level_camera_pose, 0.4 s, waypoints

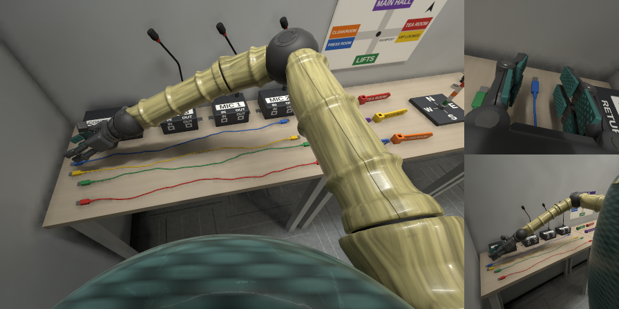R -511 553 449, -90 43 -9, -10 0 99, 50. Base. Camera 635, 0 79 61, 100 0 0
R372638362410543491490500599050 B500500500

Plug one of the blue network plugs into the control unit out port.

R369641363411542483481500598050
